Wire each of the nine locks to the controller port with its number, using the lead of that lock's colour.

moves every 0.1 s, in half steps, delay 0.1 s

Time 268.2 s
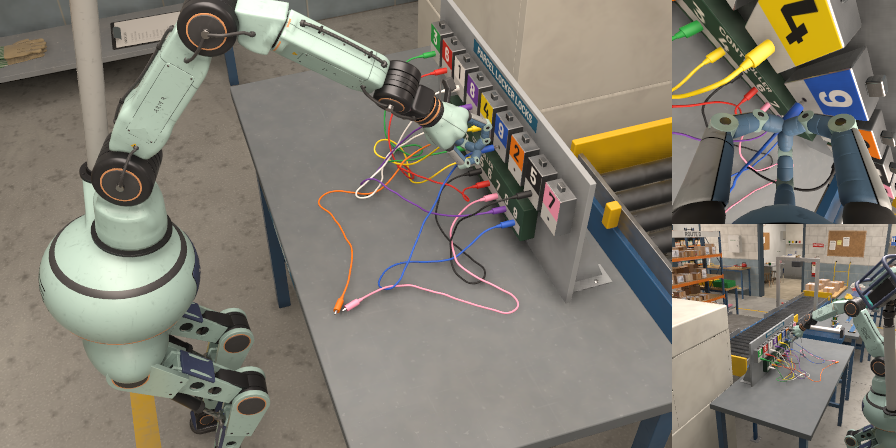C544 R559760571564575516555470422000t500492633i505503630m492506634e440678565

R510500503
R515500504
R519498506500500498500
R521498505t500512491i489493491m515489486
R523500507502500498500t500513490i488492490m517489484
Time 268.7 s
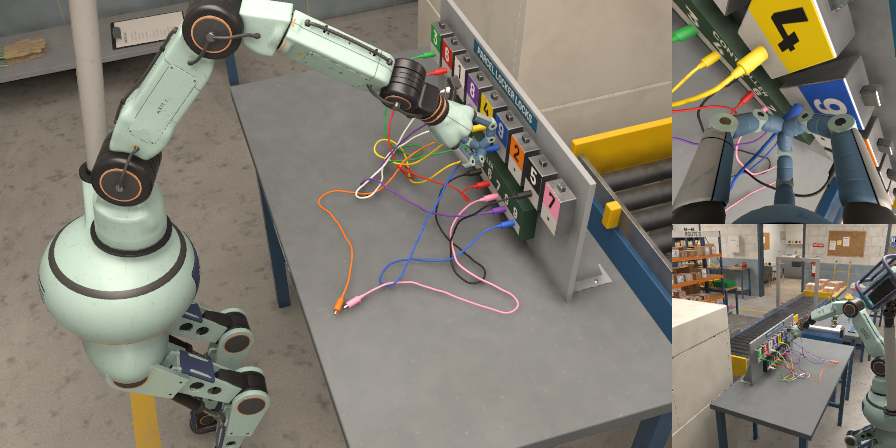C544 R561760572564575516555469422000t500491633i505503630m492506634e442679565

R521500507
R523500507
hold
R523502507500500498500
hold
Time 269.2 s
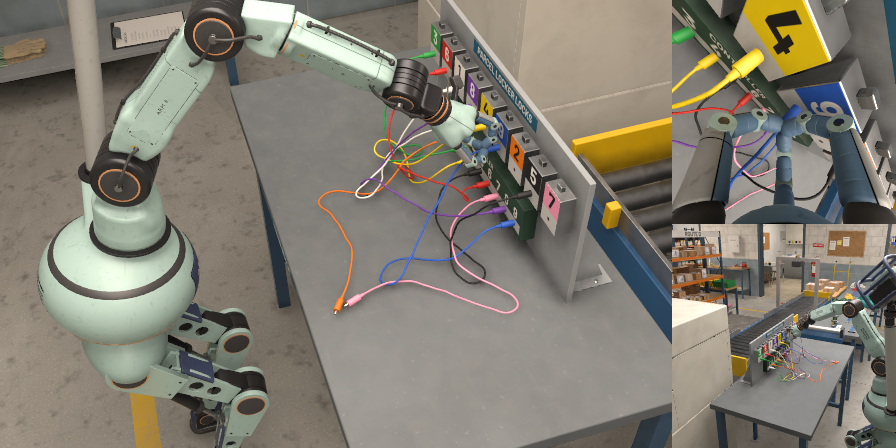C544 R562760572564575517555470422001t500490633i503503629m490505633e443680565

hold
R509502505500502500500t500513491i491494492m517490486
R498500500500502502500t500506495i498498497m509495492
R496500501t500497499i507504502m499501498
R496496501t500493500i510505503m495502499
R494486499500500498500m494502499
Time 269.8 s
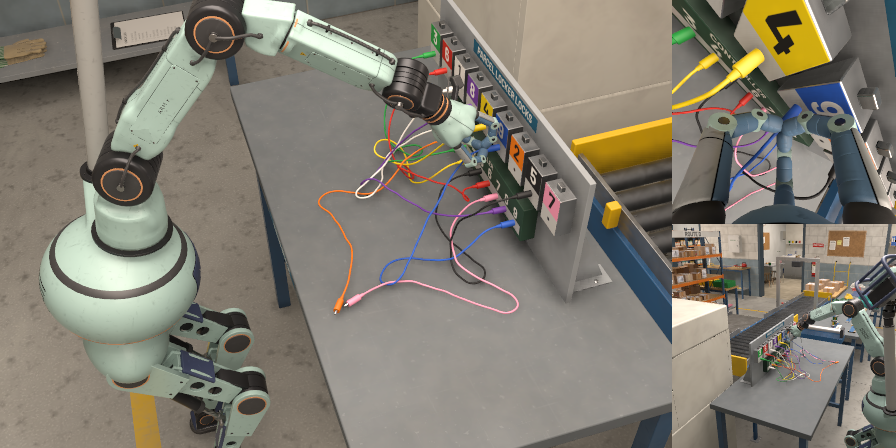C544 R562760572564575516555470422002t500490632i505503629m491506633e442679565

R490478497m495502500
R481470494500502498500t500499500m498501501
R472464489497502496500m500500501
R457468481492498499500
R442474471485492506500
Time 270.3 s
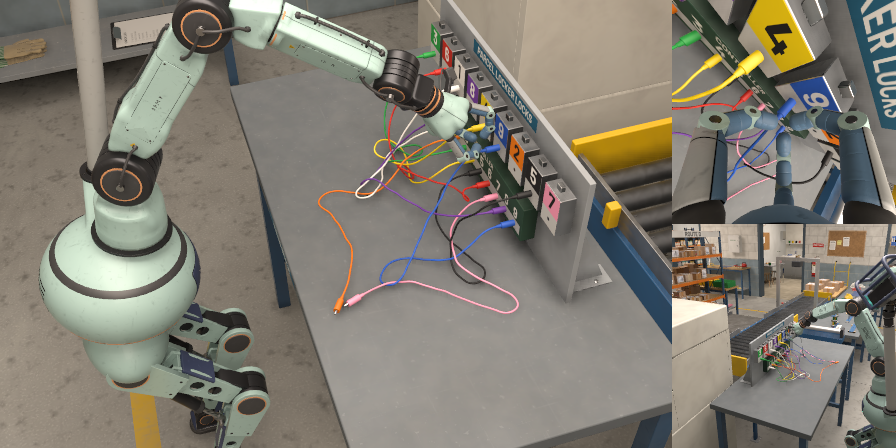C544 R557753570566574515554468422017t500484633i513508633m485508633e434674565

R430492455468482516500
R423510437455472526500
R426526427452468535500
R432538426455466542500
R440546427460466548500
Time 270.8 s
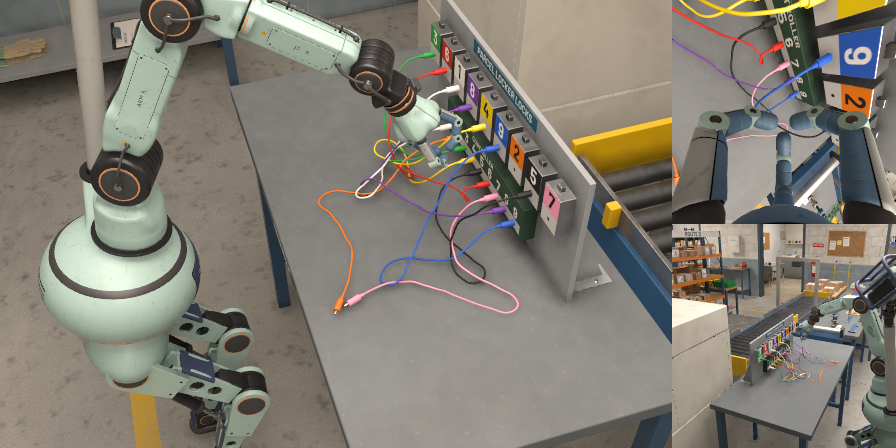C544 R539753557551586502573459445016t500484633i514508633m486508633e426670564

R444552427464464551500
R446554428471464554500
R448558428477464557500
R453562432486464560500
R455566431492466562500
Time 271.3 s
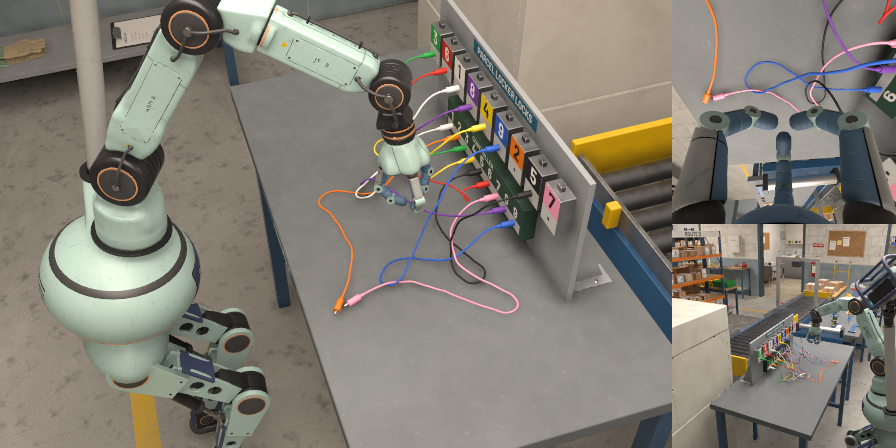C544 R521769536504599485599493487016t500484633i514508633m486508633e440678559

R455572433500466563500
R455574437506468564500
R460574445510474559500
R468570456512480549500
R474562469511486535500
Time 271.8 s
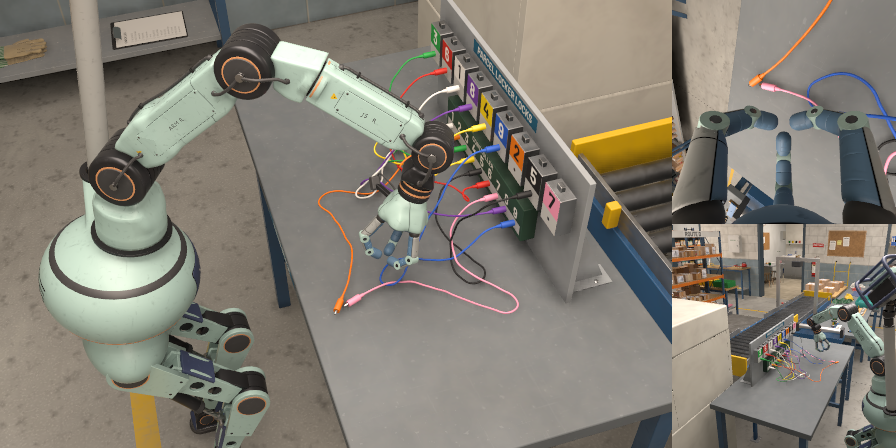C544 R509785521460590483590542514016t500484633i514508633m486508633e457694551

R482550482505494522500
R489528493501500510500
hold
hold
R480516503
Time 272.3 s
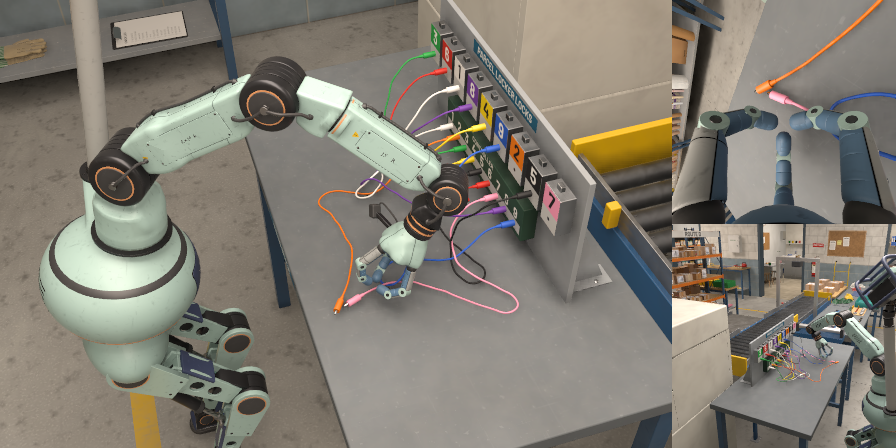C544 R504796516445582486579557522016t500484633i514508633m486508633e465705547

R462532505
R462534505
R474528503
R486522500498498500500
R494516499
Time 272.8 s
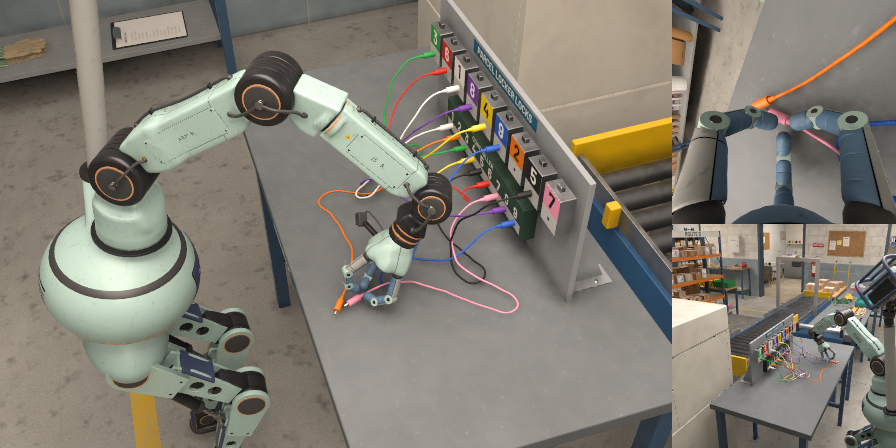C544 R497803517445582485579557521016t500484633i514508633m486508633e463703548

R496512501500500500500
R498508500
R498504500
hold
R500504500
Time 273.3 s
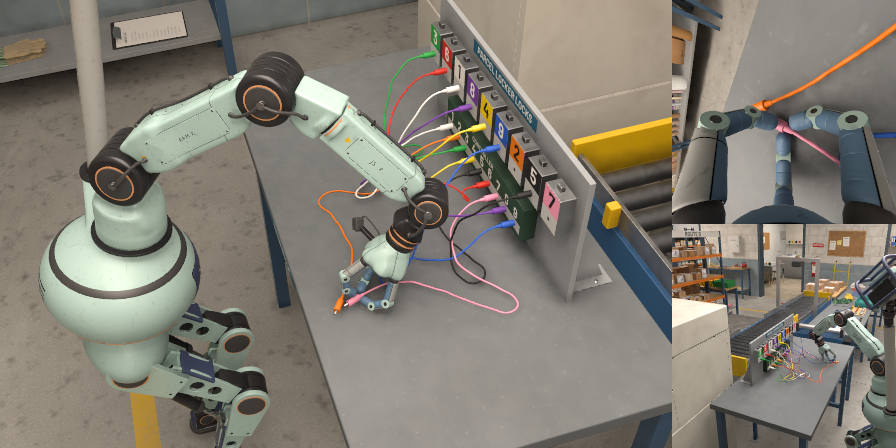C544 R496805517445582485579557522016t500484633i513507632m486508633e463703548

Rt500505500i496499501m505498500
hold
Rt500502500i495499500m505498500
Rt500499500i495497500m500500499
Rt500502499i496498498m505497497
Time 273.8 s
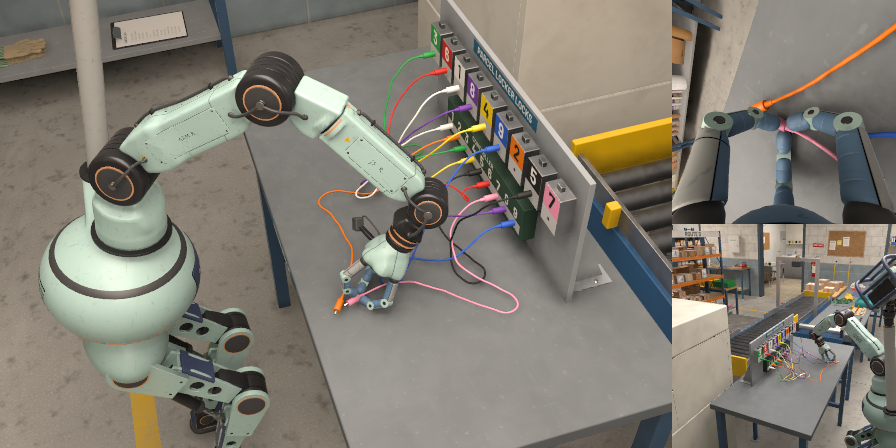C544 R496805517445582484579557522011t500487633i510506633m488507634e463703548

Rt500504498i495497496m507497495
Rm507497496
hold
Rt500503499i495498496m507496495
Rt500503499i494498495m508496495
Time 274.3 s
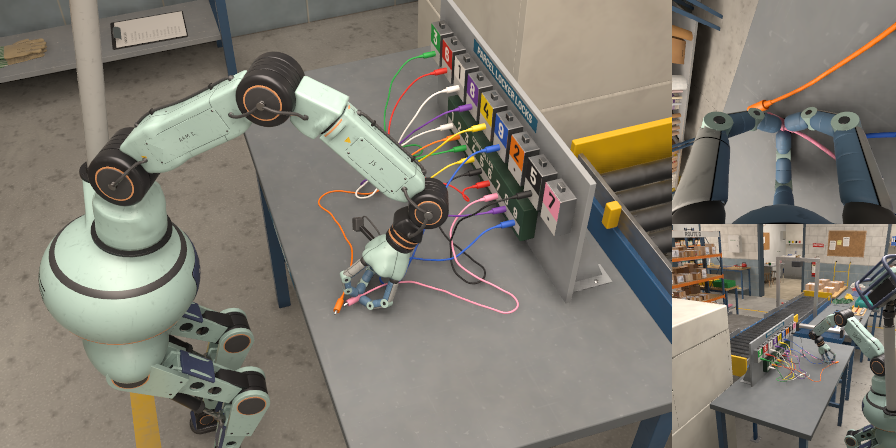C544 R496805517445582484579557522008t500488631i510504633m488506633e464703548

hold
R500498500500500498500t500504499i492497494m509495494
R502470500499502492500t500505498m510495493
R508438499496506484500i491496493m511495492
R516422498488524473500t500504498i490496493m510495493
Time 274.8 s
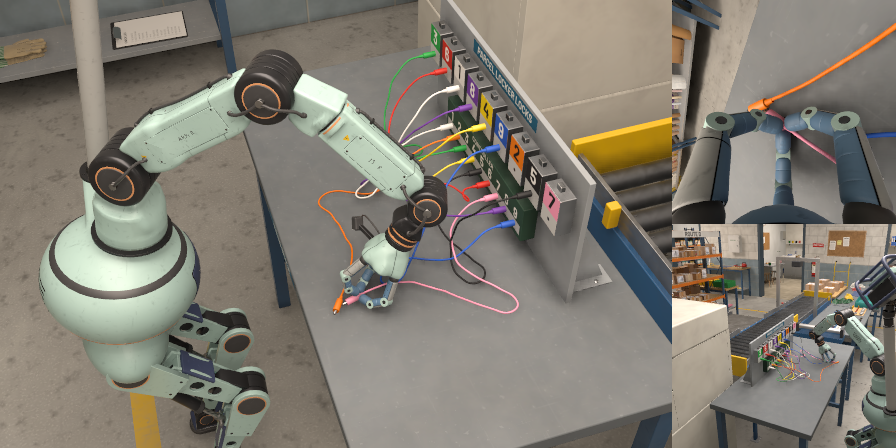C544 R497803517447583484581555521004t500491630i509504632m490505632e462701548

R522426497481542462500t500503499i489496493m511496493
R528434496480552458500t500504498i488496492
R530440496484556458500i488495491m512495491
R532448496486558457500t500505497i487495490m513495490
R534454498491558459500i486494490m514494490
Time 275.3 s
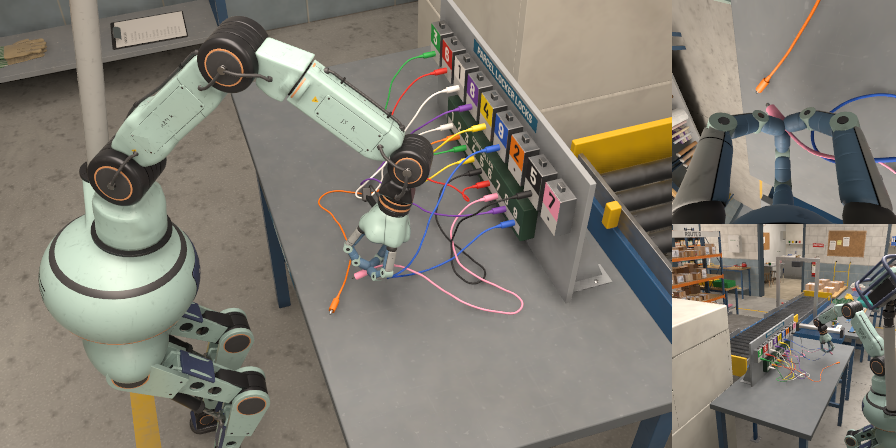C544 R503784516471595486595526481002t500493629i509503632m491503632e449686550

R536456497495560460500t500506497i486494489m514494489
R538460497497560462500i485493488m515493488
R540464497501562464500t500507496i484493487m516493487
R540468497505562465500
R542470497509562464500t500508495i483492486
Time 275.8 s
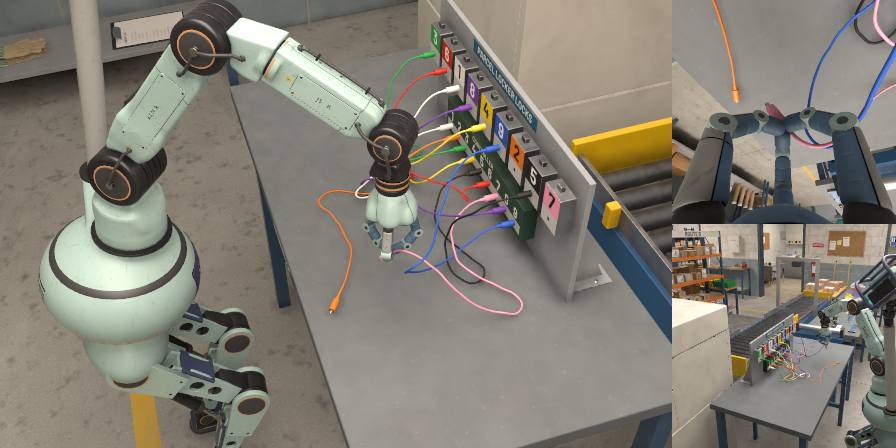C544 R514773516499599489572493431001t500493629i509503633m491503632e440678552

R542472498514562466500
R544474498518562467500
R546476498520562471500
R548480498525562473500
R548482498527562474500
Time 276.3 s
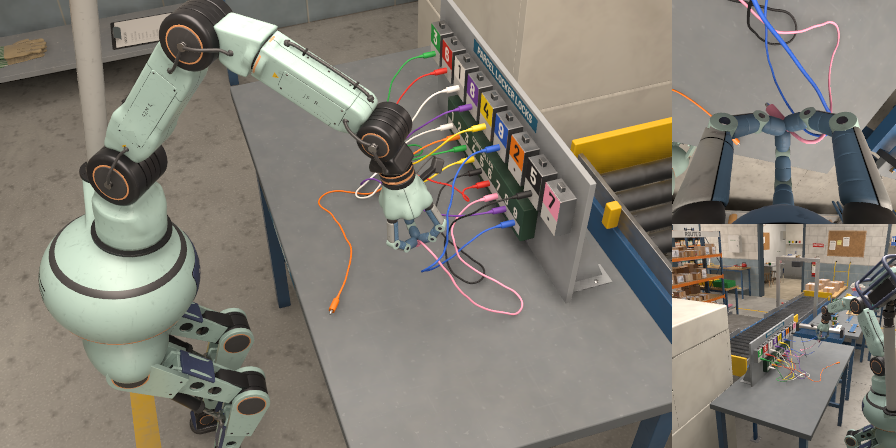C544 R527766515524597495518491402001t500493629i509503633m491503633e437676551

R548484498531560476500
R552486499533560475500
R554488499535558477500
R555490501540556481500
R557492501544554482500
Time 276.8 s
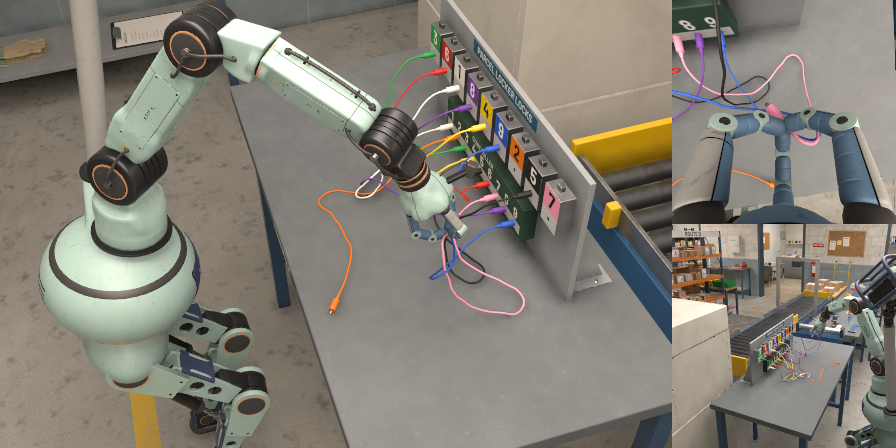C544 R541761515545589503463522410001t500493629i509503633m491503633e439678548

R561494500546554484500
R563498500547550486500
R565500504551548485500
R565500506549544488500
R563502506543536490500m517492486
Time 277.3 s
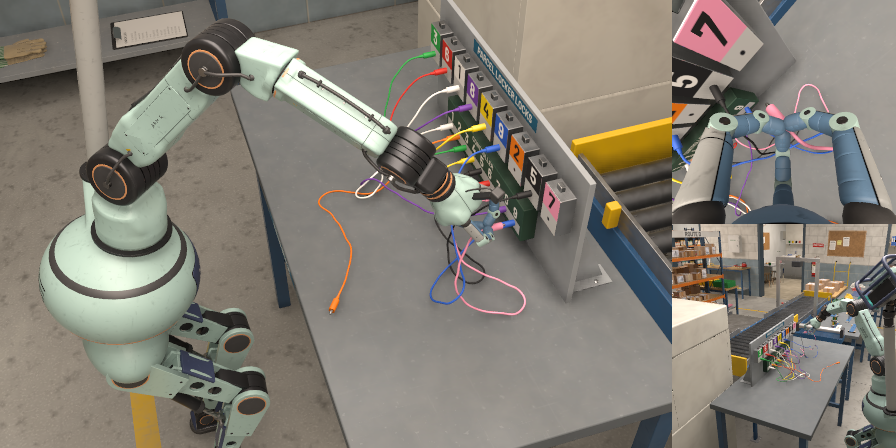C544 R558759516561578514434560455001t500493629i509503633m491503633e446685544

R558504509529520490500
R548502510511504492500
R529500506
R510500503499500496500
hold
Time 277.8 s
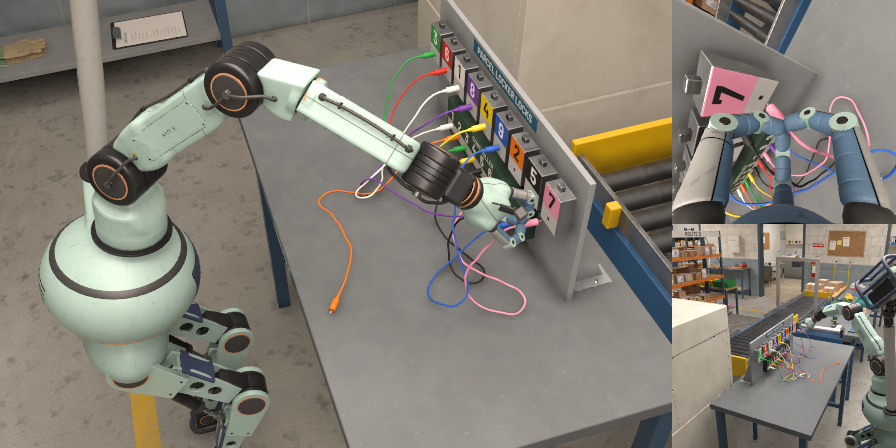C544 R572760518568570520432571480001t500493629i509503633m491503633e454693540

hold
hold
hold
hold
hold
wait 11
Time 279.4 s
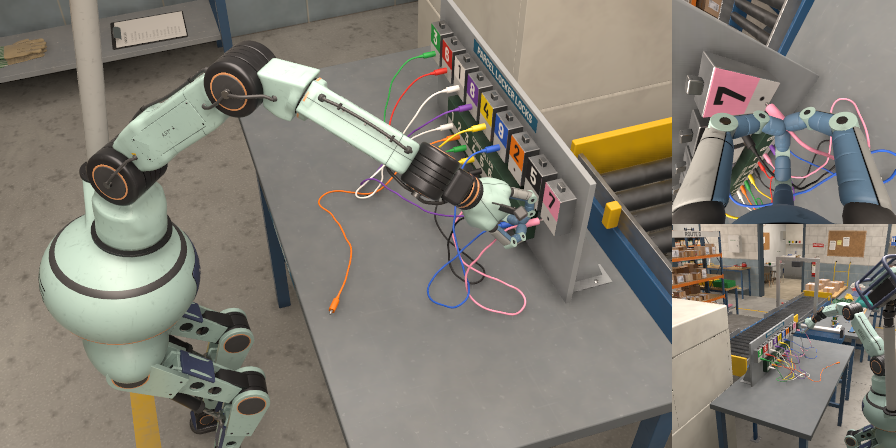C544 R572760518569570520433572480001t500494629i509503633m491503633e453693540

hold
hold
hold
hold
hold
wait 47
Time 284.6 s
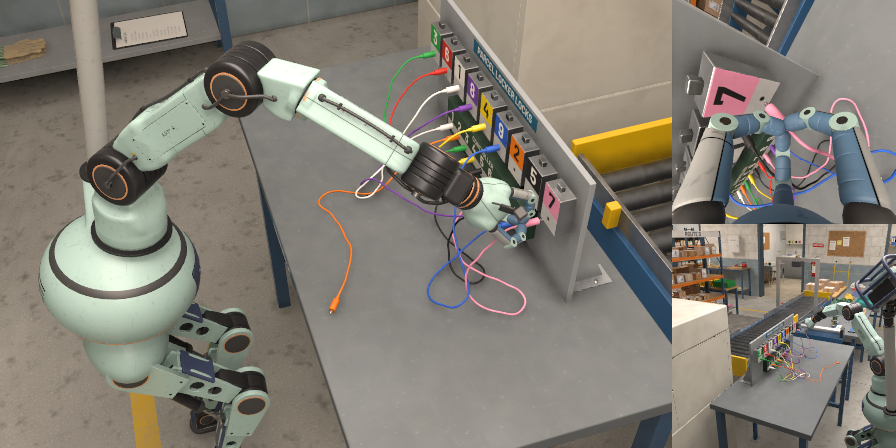C544 R572760518569570520433572480001t500494629i509503633m491503633e453693540

hold
hold
hold
hold
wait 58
R504504503500500502500
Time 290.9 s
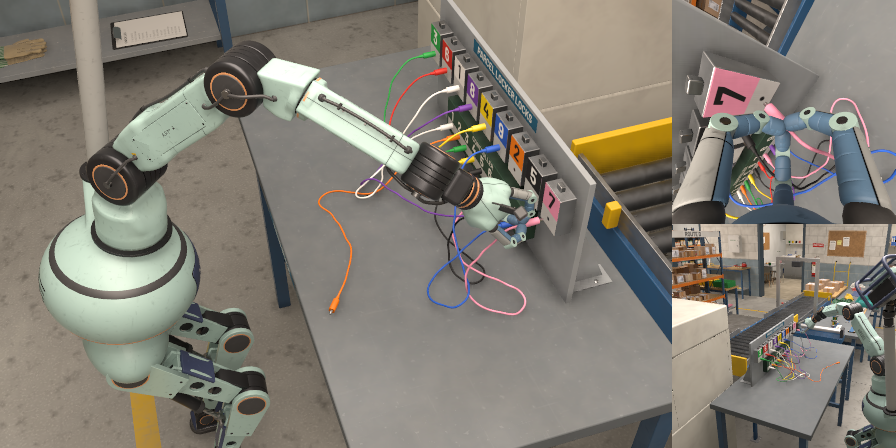C544 R572760518569570520433572480001t500494629i509503633m491503633e453693540

R507506507499500504500
R509504507499502506500
R507502505499502504500
R506502503
R506500503
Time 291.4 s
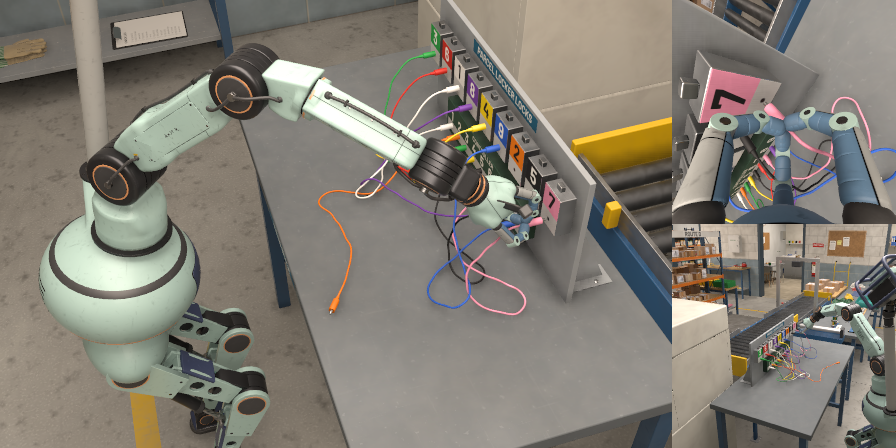C544 R574761519567572519431569480001t500494629i509503633m491503633e455694541

R508500503
R511500505
R515500504
R517500506
R521502507
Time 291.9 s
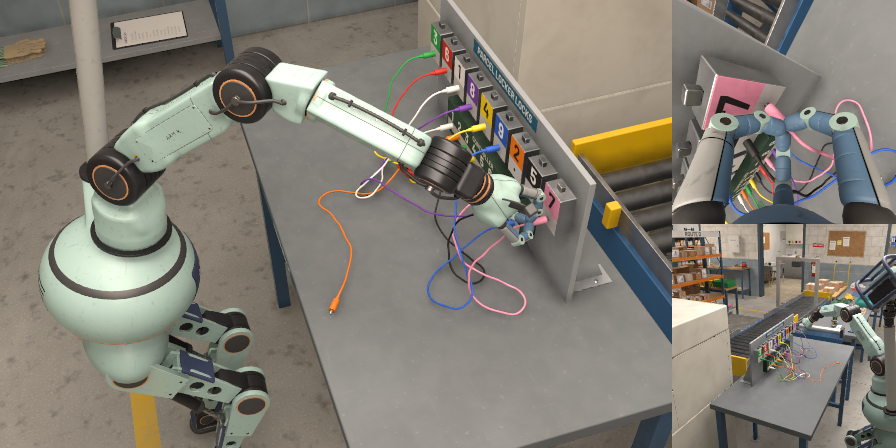C544 R576761520566572518430569480001t500494629i509504633m491504633e457697541

R525500509500500500500t500507496
R523502509
R524504511
R523504509
hold
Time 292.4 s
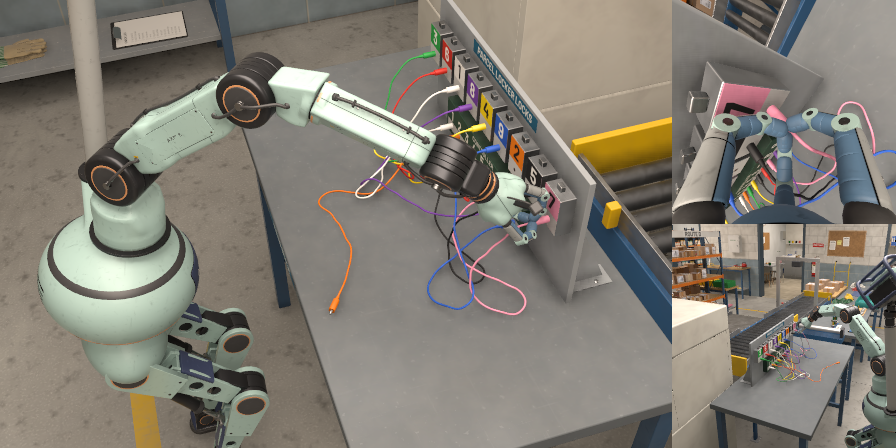C544 R578760520566573518430569480001t500497628i509506632m491507632e458699540

hold
R509506505500502502500m517489487
R500504502t500501499i487491491m512491491
R498502502500502502500t500493502i497498497m503497497
R501498504t500489504i504502500m496502500
R498490502t500490504i505504500m494504500
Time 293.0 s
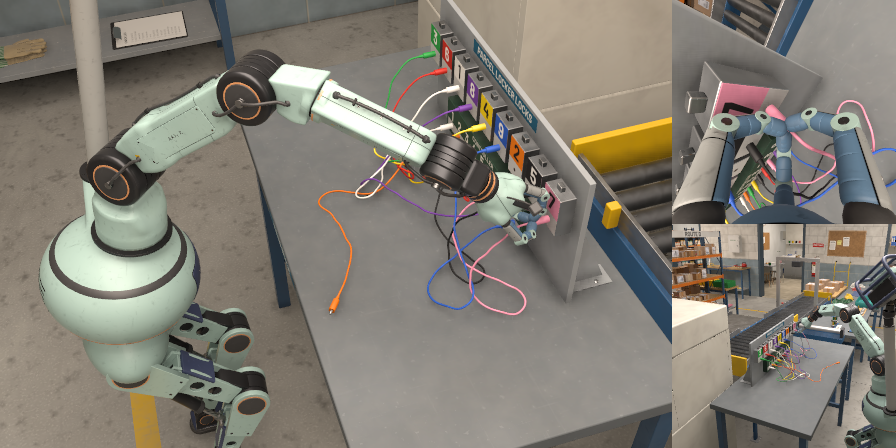C544 R577760520566573518429568482002t500493629i509504633m491505632e458697541

R490480499t500491504i505504500m494504501
R481470494500502498500t500497501m497502501
R471462492500504498500i501501500
R454462488500504502500
R437464480501506504500
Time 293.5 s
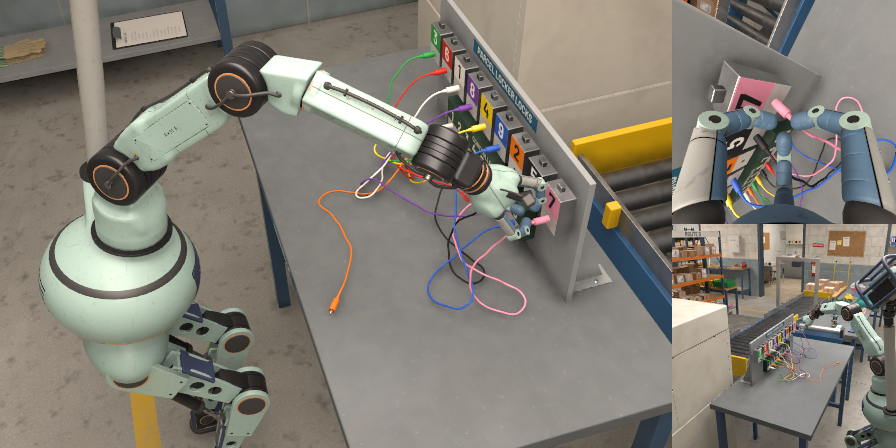C544 R574754519567573517429569483018t500483633i515509633m486508633e454692542

R418470474501510506500i500499500
R410472474501510506500
R420478476501508506500
R441488483501506506500
R471496492
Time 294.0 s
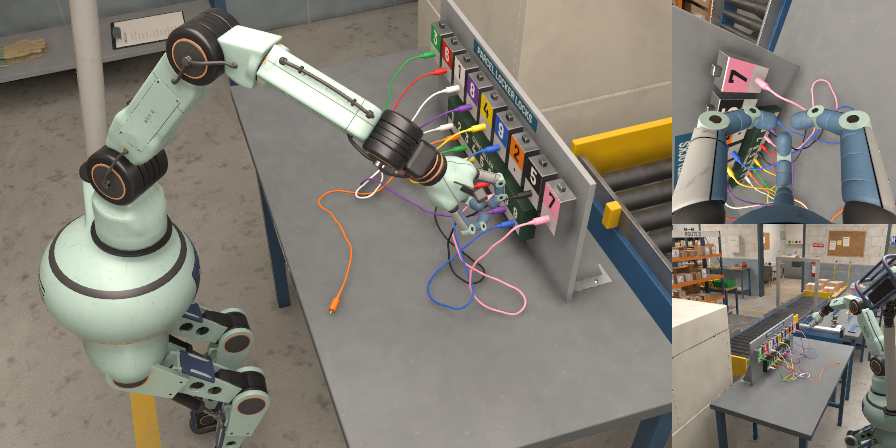C544 R553746513565575512426566489017t500483633i515508632m486508633e439679545

hold
R500502498
hold
R500500500
B500497500
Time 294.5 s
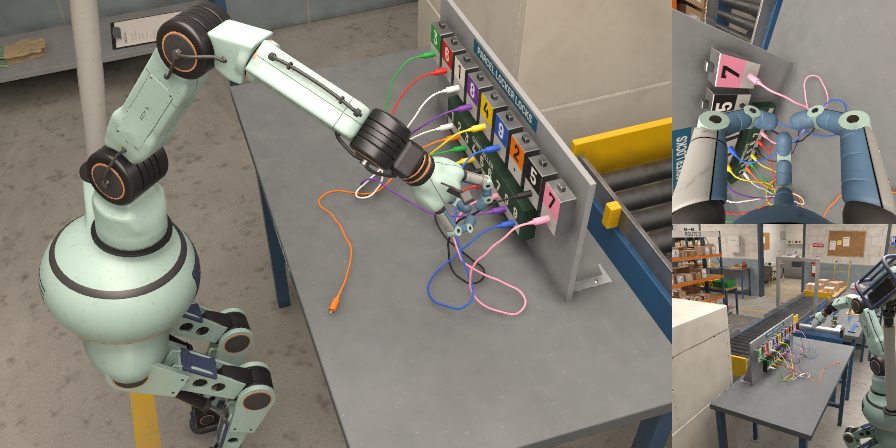C544 R549746512564576511425565490017t500483633i515508632m486508633e436677546

B500493500
B500487500
B500482500
B500477500
B500473500
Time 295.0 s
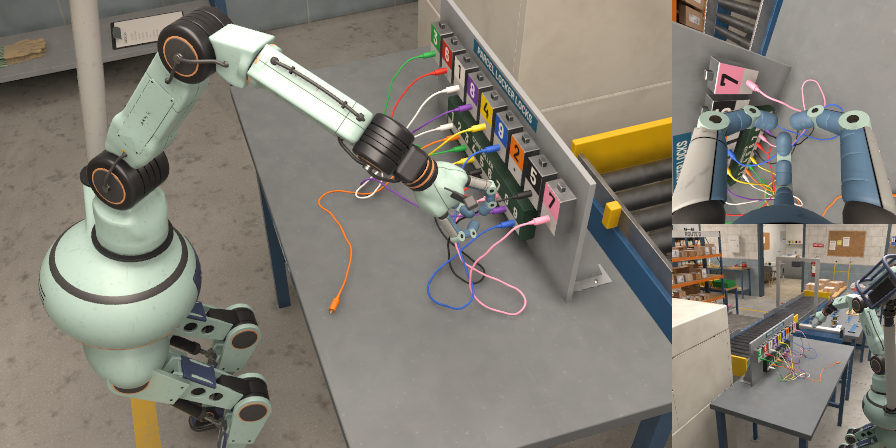C544 R551746507564576511425565490017t500483633i515508632m486508633e438677541

B500469500
B500467501
B500465501
B500464500
B500464500
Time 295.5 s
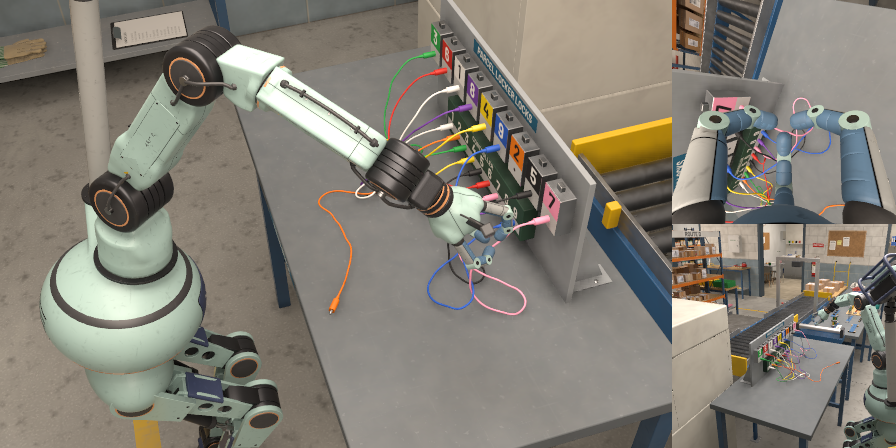C544 R555746492564576512425565489017t500483633i515508632m486508633e442677525

B501464500
B501465500
B500467500
B500469501
B500473501
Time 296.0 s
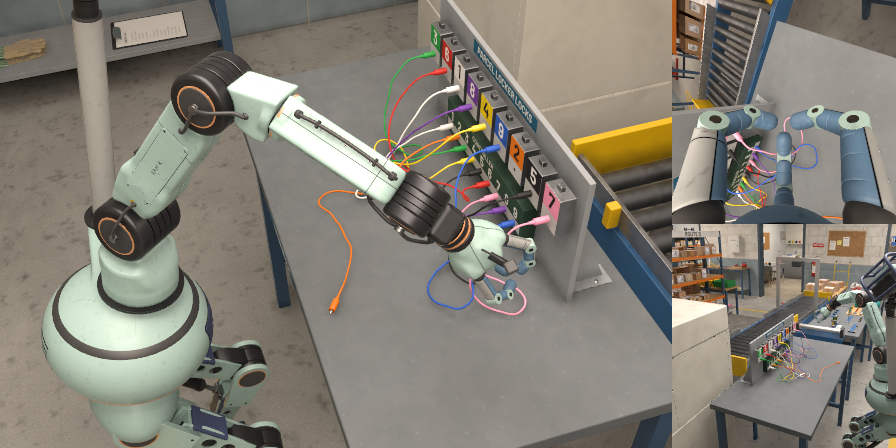C544 R561746473564576512425565490017t500483633i515508632m486508633e448677507

B500477500
B500482500
B500487500
B500492500
hold
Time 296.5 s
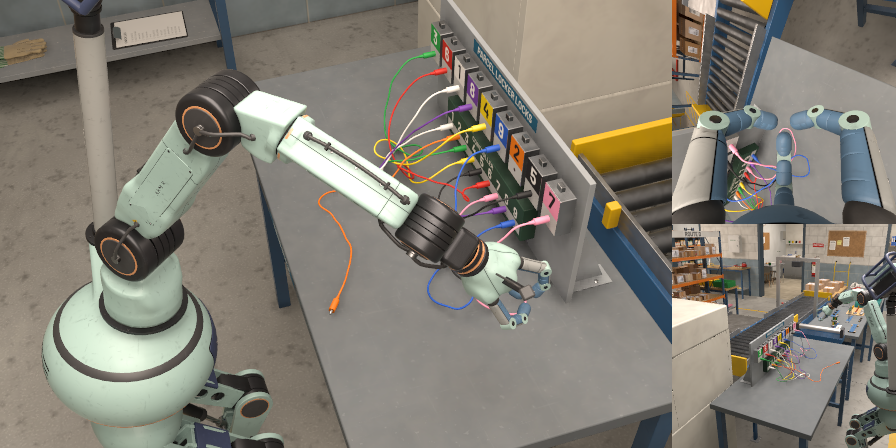C544 R565746462564576512425565489017t500483633i515508632m486508633e451677496

hold
hold
hold
hold
R493498507488488500500
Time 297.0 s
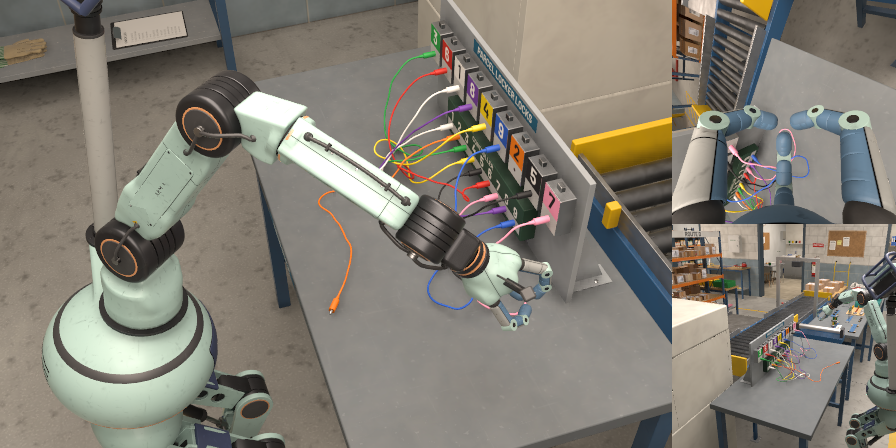C544 R565746461564576512425565489017t500483633i515508632m486508633e452677495

R484496514474476501500
R473500524462464505500
R466508531454454506500
R462512535453450508500
R458516538453448512500
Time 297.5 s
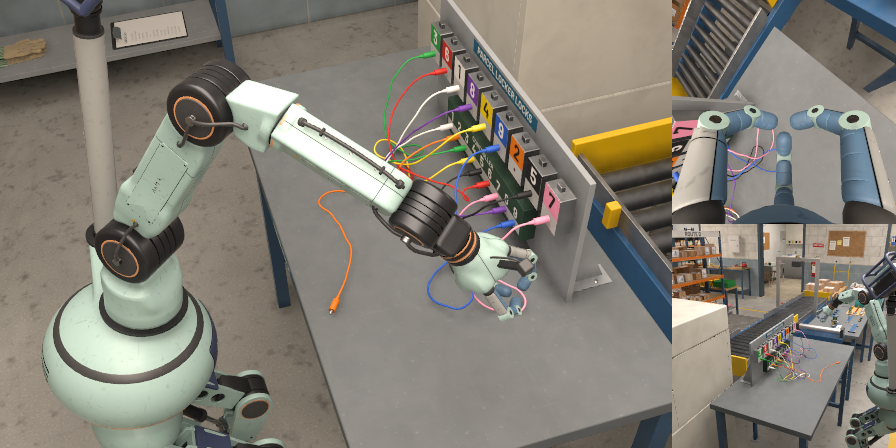C544 R558747467559581506433553449017t500483633i515508632m486508633e446673501

R458518538455446514500
R457520540455442514500
R455522540458442516500
R455524540462442517500
R456524538464440517500
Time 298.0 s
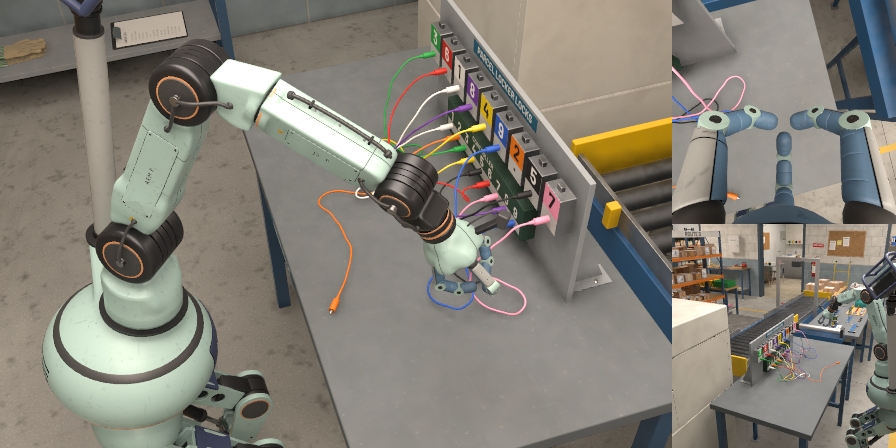C544 R547752476548588499463519409017t500483633i515508632m486508633e440670506

R456524538466440518500
R455524540466440518500
R455524540468438520500
R455524540471438522500
R456528538471438522500
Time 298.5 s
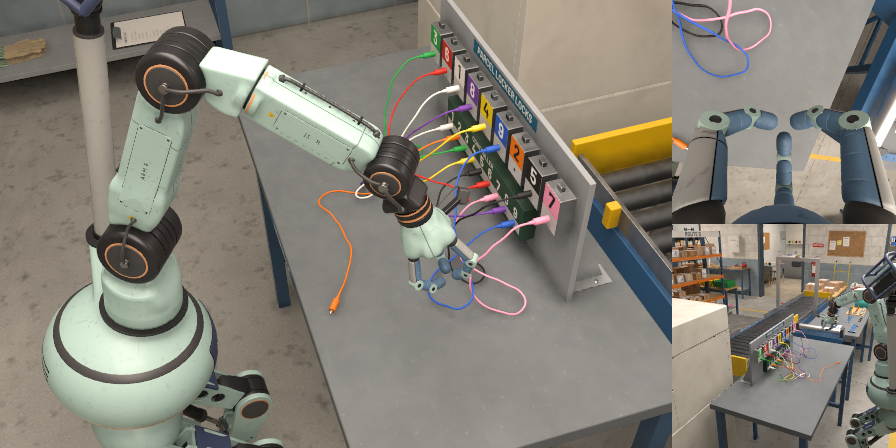C544 R535759486536593493518486403017t500483633i515508632m486508633e435667511

R458526538475438521500
R456526538475436523500
R456528538477436525500
R458528538477436525500
R458528536479438525500
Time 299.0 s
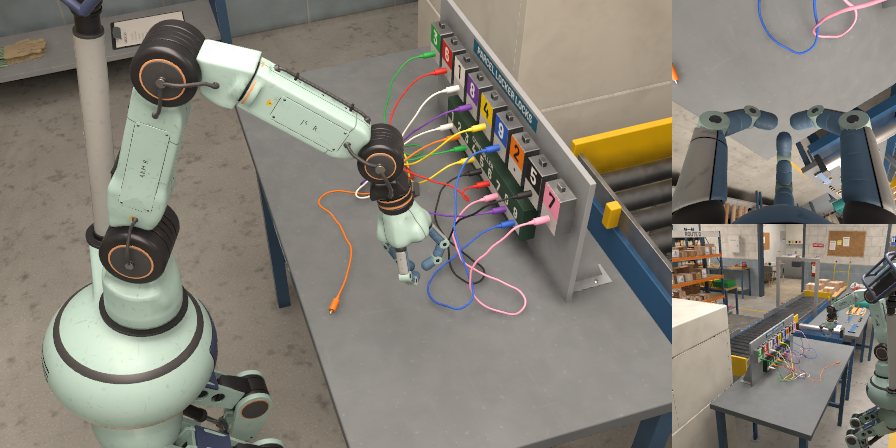C544 R523766496522597486573474436017t500483633i515508632m486508633e432666514

R458526536481436527500
R460528535481436529500
R462528533482438531500
R462530533484438530500
R462530533486438530500
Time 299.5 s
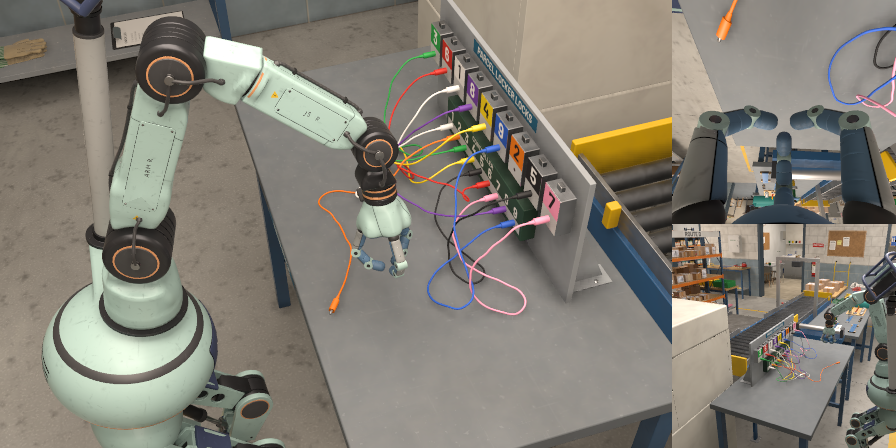C544 R511774506508597476599490494017t500483633i515508632m486508633e433667516

R462530531486438532500
R463530529486438534500
R465532529486440536500
R465534529487440538500
R467534526487440538500
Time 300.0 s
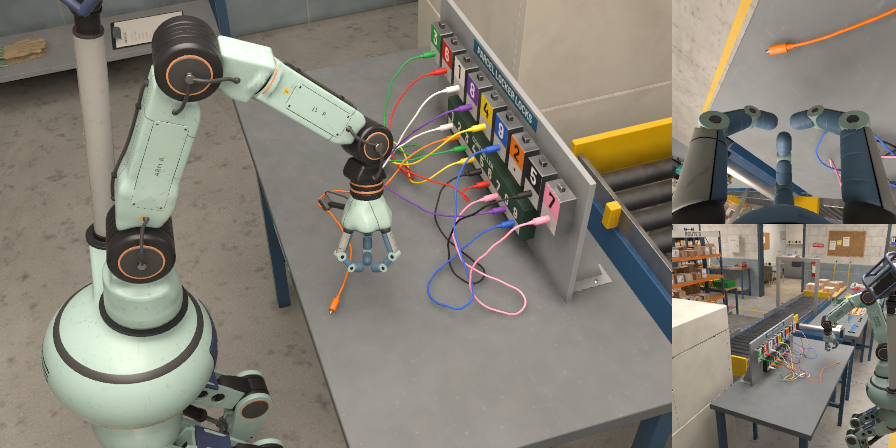C544 R501782514496593465584523549017t500483633i515508632m486508633e438669520

R469534524487442538500
R472534520489450538500
R476536515490456536500
R481538508492470529500
R486536504492484519500
